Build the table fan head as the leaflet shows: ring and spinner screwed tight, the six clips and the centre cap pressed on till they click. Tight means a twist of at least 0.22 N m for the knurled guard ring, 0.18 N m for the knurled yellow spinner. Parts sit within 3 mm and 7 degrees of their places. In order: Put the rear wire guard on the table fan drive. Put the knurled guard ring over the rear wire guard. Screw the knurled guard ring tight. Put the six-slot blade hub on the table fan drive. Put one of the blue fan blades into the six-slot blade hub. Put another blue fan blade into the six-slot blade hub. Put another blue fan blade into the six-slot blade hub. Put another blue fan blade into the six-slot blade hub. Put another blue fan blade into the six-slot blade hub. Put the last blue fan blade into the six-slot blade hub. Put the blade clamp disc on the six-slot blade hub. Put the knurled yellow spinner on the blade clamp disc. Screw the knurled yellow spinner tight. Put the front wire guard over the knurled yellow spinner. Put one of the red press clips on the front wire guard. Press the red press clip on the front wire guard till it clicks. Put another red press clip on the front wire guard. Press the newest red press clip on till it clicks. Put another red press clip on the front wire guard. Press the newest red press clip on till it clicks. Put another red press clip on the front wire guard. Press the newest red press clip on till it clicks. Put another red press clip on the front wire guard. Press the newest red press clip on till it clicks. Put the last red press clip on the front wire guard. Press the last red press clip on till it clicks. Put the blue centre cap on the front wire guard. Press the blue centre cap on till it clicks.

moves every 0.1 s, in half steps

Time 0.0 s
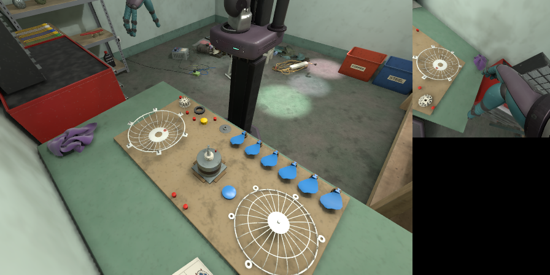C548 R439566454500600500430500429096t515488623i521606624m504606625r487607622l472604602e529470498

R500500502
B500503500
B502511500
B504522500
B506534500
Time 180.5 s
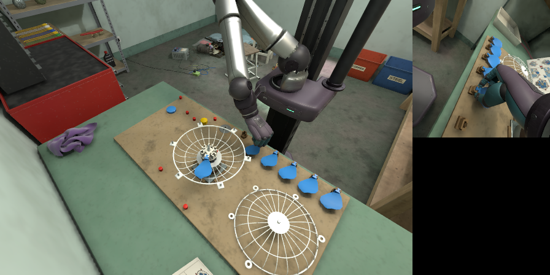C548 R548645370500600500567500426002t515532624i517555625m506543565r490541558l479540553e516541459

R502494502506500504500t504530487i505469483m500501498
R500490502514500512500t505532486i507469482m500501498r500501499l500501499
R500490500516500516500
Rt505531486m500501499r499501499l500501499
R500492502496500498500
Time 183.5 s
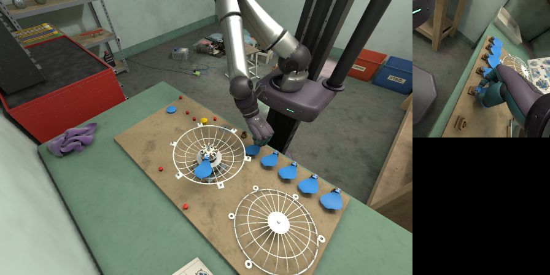C548 R548644370502600498567497426003t515532624i517555625m506545563r490543556l478542551e517540458

R500494502484500486500
R504494500510500510500
R504494500528500528500
R504492500528500528500
R502492500516500516500
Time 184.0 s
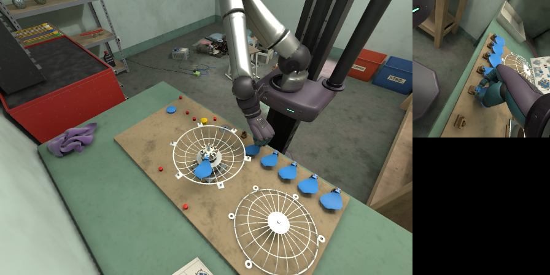C548 R548644370495600504567506426002t515533624i517555625m506545563r490543556l478542551e519535454

R500494504490500490500
R500494504472500472500
R500492504470500472500
R502492502484500484500
R504492500502500502500
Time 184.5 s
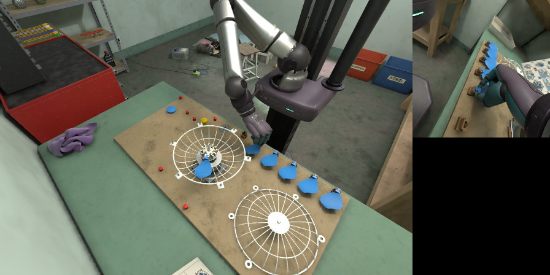C548 R548643370507600493567490426002t514533624i517555625m506545563r490543556l478542551e515548466

R504496498514500514500
R504498498514500514500
hold
Rt506529487i505472485
Rt506530486i506471484
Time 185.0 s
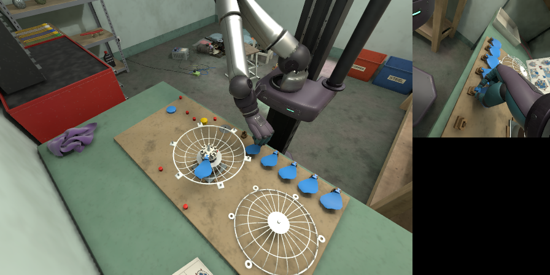C548 R548643370500600500567500426002t514533624i517555625m506545563r490543556l478542551e517540459

R502498502500500502500t505523491i504477490r500501499
Rt504515495i502485494m500500499
Ri503486495
hold
hold
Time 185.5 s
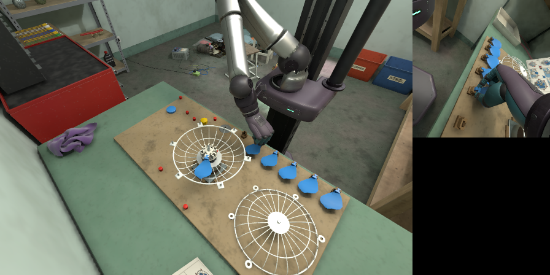C548 R548643370499600500567500426003t515533624i518556626m506545562r490544556l478542551e518540459

Rt504518494i502481492m500500501
Rt504521493i502478490
Rt504524491i503475488
Rt504517495i503483493m500500499
Rt504517494i502482492
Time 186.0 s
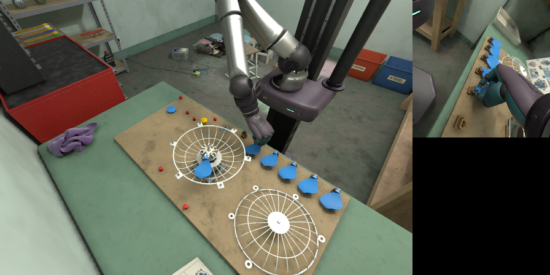C548 R548643370499600500567500426003t515533624i519556626m507545562r490544556l478542551e518540459

R502500502t504521492i502478490
Rt504524491i503475488m500500501
Rt504517494i503483493m500500501
Rt504515495i503486494
hold
R502500502
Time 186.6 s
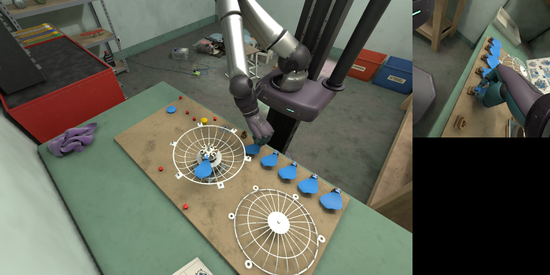C548 R548643370499600500567500426003t515533624i517556626m507545563r490544556l478542551e518540459

Rt504516495i502483494
R504500504t504519493i502480491
Rt504522491i503476489
Rt505525490i503473487
Rt505528488i503471484
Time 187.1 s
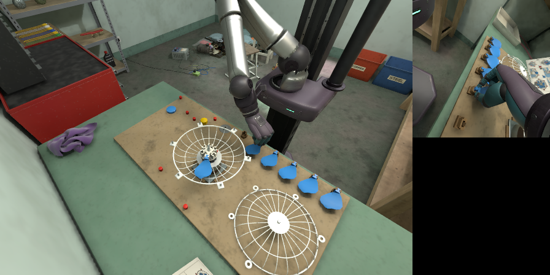C548 R548643370499600500567500426002t516533624i518556626m507545563r490544556l478542551e518540459

Rt506531486i506468483
R502494502t506526489i505475488
R502486502t505522492i504479491
R504476502t505518494i503482493
R504472502t504514496i503486495
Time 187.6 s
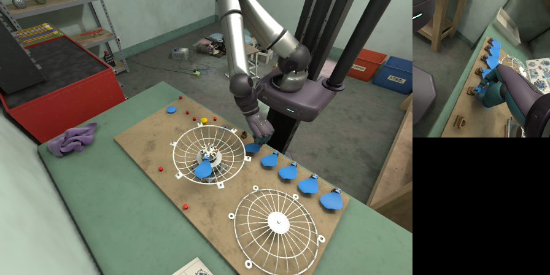C548 R548641370499600500567500426003t516533624i516556626m507545563r490544556l478542551e519539460

R502466500t502507498i501492497
R498458498500502500500t501503499i501495498m500500501r500499501l500500501
R490438496500506500500t499503499m500499502r500499502l501499502
R484410494500510500500t499504499i501494498m500499503r500499502
R472388490498516502500r500499502l501499502
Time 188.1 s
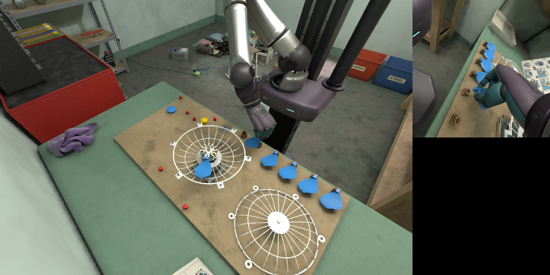C548 R547631370499600500565500424004t516531624i516556626m507544565r490542557l478541552e525535464

R460374483496522502500t500506499i501494498
R438384473496526504500t500508498i501492498
R413406461496532504500t500509498i501491497m500500499r500501499l500501499
R387438448496532506500t501510498i502490497m500500498r500501498
R369468440496534506500t501509498i501491497m500501498l500501498
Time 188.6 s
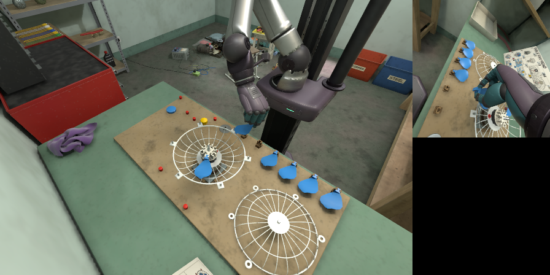C548 R533610363496600498550500413004t515531624i516556626m507544565r490543558l478541552e535528468

R359486438496532506500t501508498i501493498
R357496436498532506500i501491497m500500499
R363500440498528506500t501510497i502490496r500500499
R373502444498526506500t501511497i502489496
R391504452498522506500i502489496
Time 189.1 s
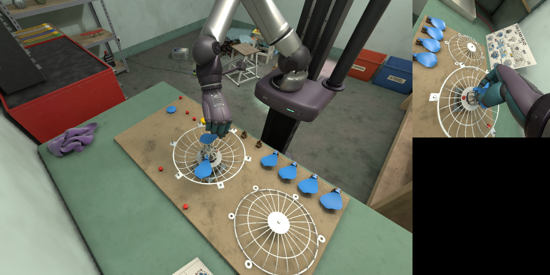C548 R504608350493600497530500405004t515531624i516555626m507545563r490543556l478542551e526529455

R411508461498516506500
R436518473498512504500
R460530483498508504500
R482536494t501508498i501493498
R494538498t501505499i501495499m500500501e484516496
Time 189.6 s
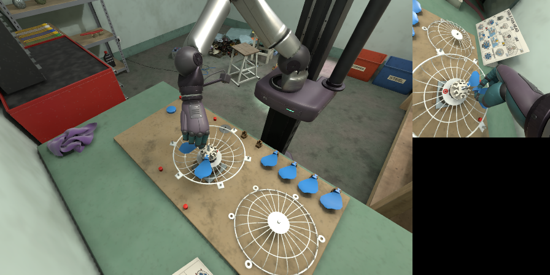C548 R491611344491600497522499402004t515531624i516555626m507545563r490543556l478542551e520532449

R500528500500502502500m500500502r500500502l501499502e488514498
R502518500t500505499
Ri500494498m500499502r500499502
hold
R502498502
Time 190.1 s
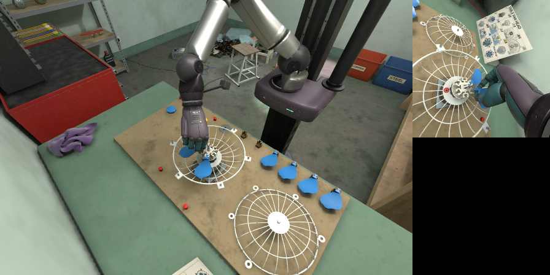C548 R491616344490599497521499402004t515531625i516556626m507544566r490542558l479541553e519534448

hold
hold
hold
hold
R502496500
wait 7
R502502502498498504500
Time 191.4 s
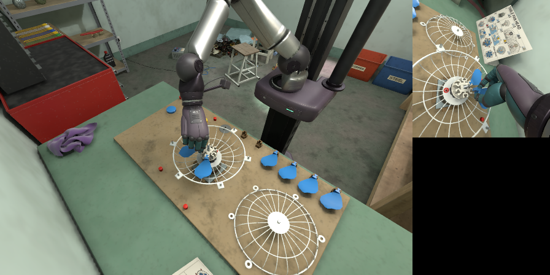C548 R491616344490599497521499402004t515531625i516556626m507544566r490542559l479541553e519534448

R502506502496494508500
R502508502494494512500
R502508502494494510500
R502504500496496508500
R502502500
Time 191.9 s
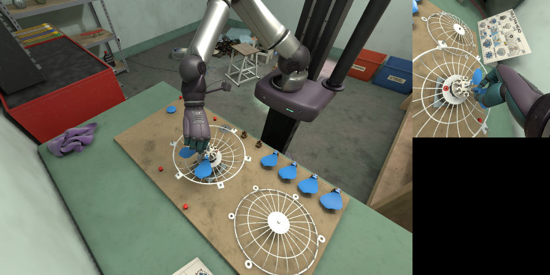C548 R491618344484598493525498403004t515531625i516556626m507544566r490542559l479541553e519535450

R502504500
R502510502
R502514502
R502514502
hold
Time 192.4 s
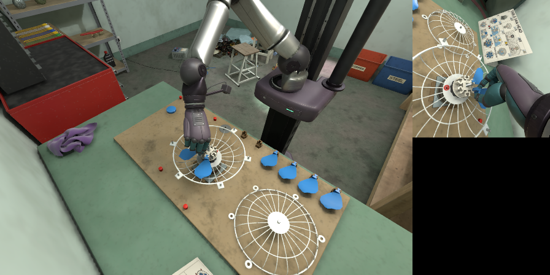C548 R490619344483598493525497403004t515531625i516556626m507544566r490542559l479541553e518535450

hold
hold
R502500500
hold
hold
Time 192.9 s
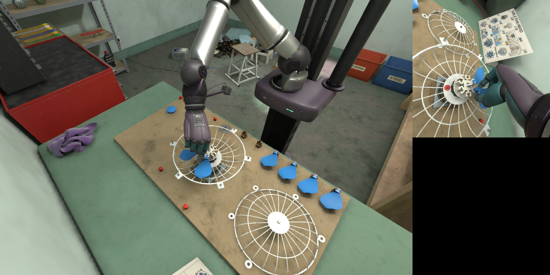C548 R491620344483598493525497403004t515531625i516556626m507544566r490542559l479541553e518535450

hold
hold
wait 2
R502506504
R502514504
R502520504
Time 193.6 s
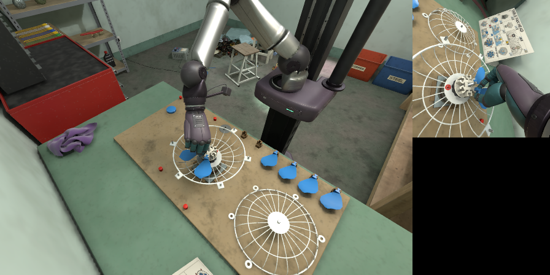C548 R491621344483598493525497403004t515531625i516556626m507544566r490542559l479541553e518536450

R502520502
hold
R502506500
hold
hold
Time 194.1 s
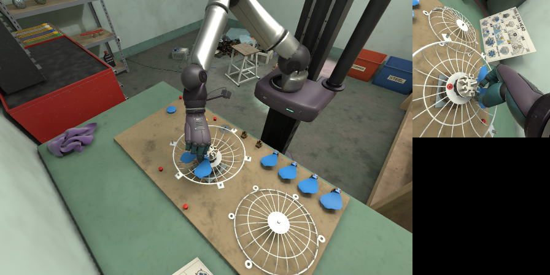C548 R491624344483598493525497403004t515531625i516556626m507544566r490542559l479541553e517537449

hold
Rt501504499i501496499m500500501r500500501l500500501
Rt500501500i500499500m500500501r500500501l500500501
R502498502t500499500i500501500m500500499r500500499l500500499
Rt500497500i500503500m500500499r500500499l500500499
Rt500495500i499505500
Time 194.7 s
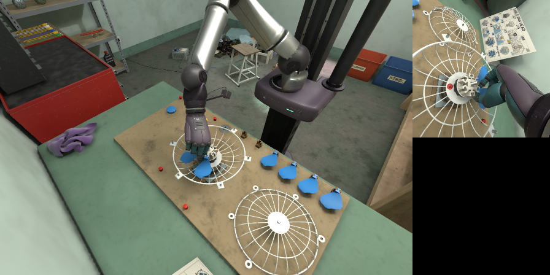C548 R491624344483598493525497403007t514529625i516558626m507544566r490542558l478540553e517537449

Rt501495500i499510499m500499503r500499503l500500502
Rt500499500i499507499m500500505r500499505
Rt500503500l501499505
Ri500501500m499500505r500500504
Ri500499500m499500502l500499504
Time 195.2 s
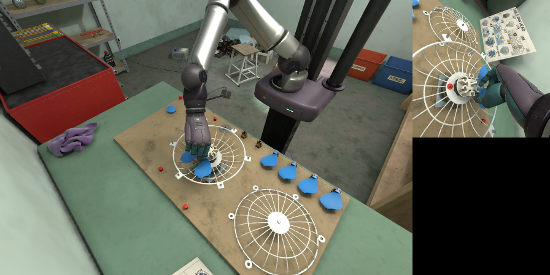C548 R491624344483598493525497403012t515528625i515566625m507543571r490541564l479539557e517537449

R502496500m500500502r500500502
R502484500m500500502
R502468500
R500458502
R502456502
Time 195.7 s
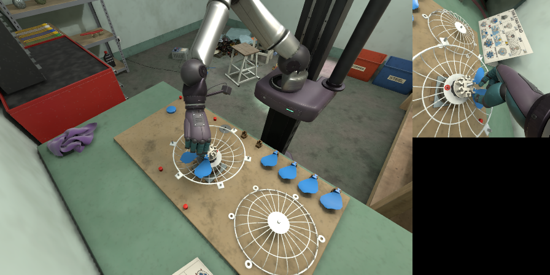C548 R491620344483598493525497403010t515529625i515565625m506543574r490541566l478539559e518535450

R502470502
hold
hold
hold
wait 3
R516486504500498500500t500497500i499503500
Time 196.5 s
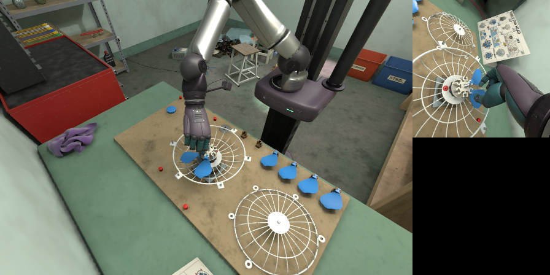C548 R491616344483598493525497403010t515529625i515565625m506543574r490541566l478539559e519534450

R536474507500496498500
R570462513500492496500i500503500
R600460520502486494500
R626468524504480494500
R642480526506476492500
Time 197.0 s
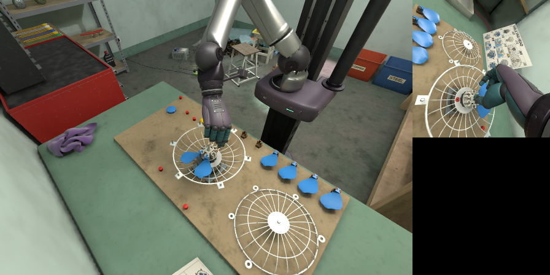C548 R508610347487599493533498406015t515526625i515568625m506543574r490541566l478539559e526529455

R650492528506472490500
R652502528506470490500
R650520528506468490500
R644540526508468490500
R630568524508468490500
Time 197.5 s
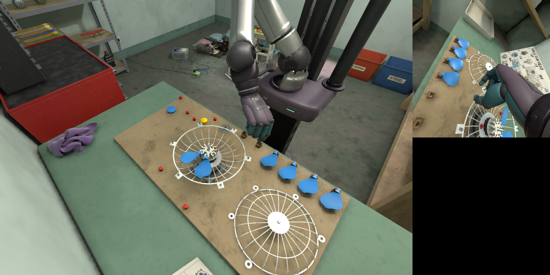C548 R539613353494600496552500415015t515526625i515568625m506543574r490541566l478539559e531526458

R616590522508470490500
R598602518506474492500
R582600515504480492500
R568588513504484496500
R554574511502488496500
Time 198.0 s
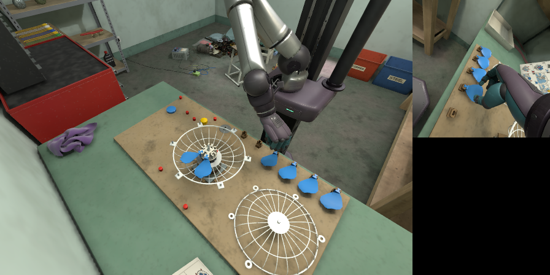C548 R557633357499600500566500425015t515526625i515568625m506543574r490541566l478539559e521531447

R542554509
R528538506
R516520506
R508508504
hold
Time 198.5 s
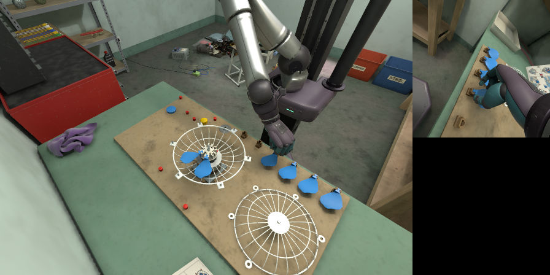C548 R562639357500600500567500426015t515526625i515568625m506543574r490541566l478539559e518533441

hold
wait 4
R500512500
R500524500
R500532500
R498530500
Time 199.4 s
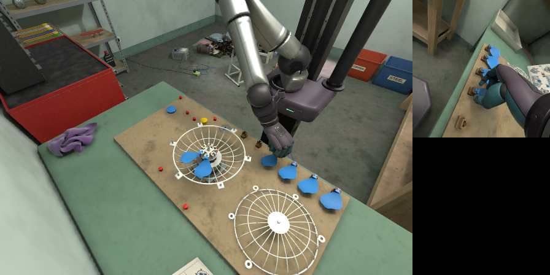C548 R562643357500600500567500426015t515526625i515568625m506543574r490541566l478539559e517534438

R500520500
hold
hold
hold
Rt501507500i500496500
hold
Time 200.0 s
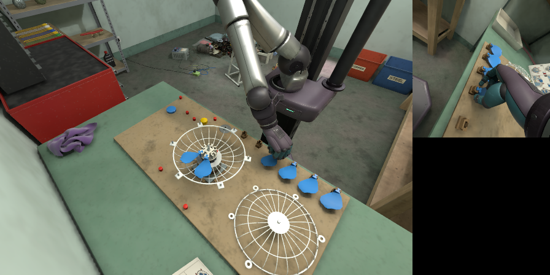C548 R562645357500600500567500426011t515529625i515567625m506543574r490541566l478539559e515535436

Rt500506500i500495500
Rt500501499i500495500
Ri500495500
Ri500495500
Ri500495500
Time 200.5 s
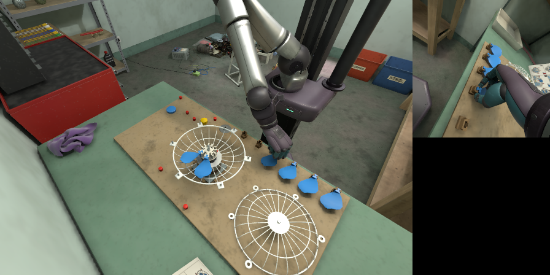C548 R562645357500600500567500426007t515530624i516560626m506543574r490541566l478539559e515535436

Rt501500500i501495500
Ri501495500
Rt501506499i501494498
Rt501515496i502487495m500500497r500500497l501501498
Rt502520494i503482492
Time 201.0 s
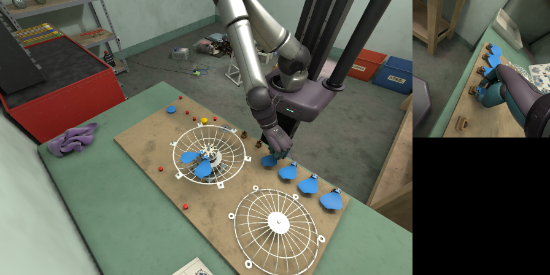C548 R562645357500600500567500426003t514532624i516556625m506543573r490541564l479540558e515535436

Rm500500497l501501497
Rt503515495i503485494m500500497r500500497
Rm500500497l500500498
Rm500500497r500500497l500500498
Rt503518494i503482492m500500497r500500497l500500498
Rt503521492i503478490m500500497l500501498
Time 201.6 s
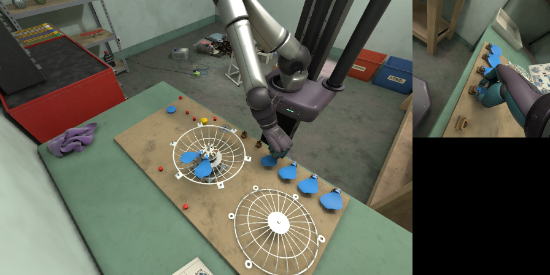C548 R561645357500600500567500426002t515532624i517556626m506543568r491540560l479540555e515535436

Rt503525491i503475488m500500497r499501497l500501498
Rt502529488i502471484m500500497l500501498
R502494502t504532486i505469482l500501498
R502494500506500506500m500501498r500501499
R504492498516500516500i506469483
